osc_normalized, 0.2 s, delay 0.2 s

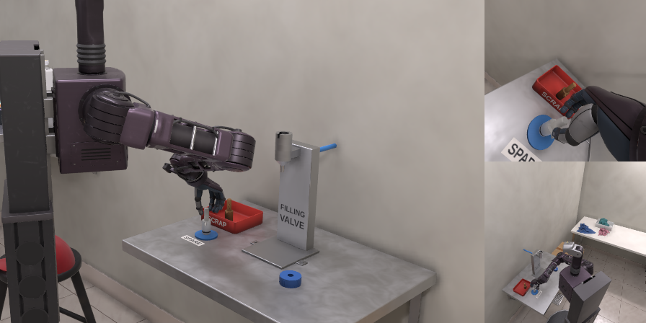R 373 170 82, 0 0 -100, 87 50 0, 28, tips 13 21 104, 18 61 105, 3 61 105, -11 59 102, -24 61 92. Base. Camera -78 -1536 775, 30 91 -29, 95 -30 3

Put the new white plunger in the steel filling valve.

[0.000, 0.002, -0.004, 0.000, 0.000, 0.000, 0.38, 0.000, -0.009, -0.001, 0.000, 0.000, 0.000, 0.000, -0.006, 0.000, 0.000, 0.000, 0.000, 0.000, 0.000, 0.000, 0.000, 0.000, 0.000]
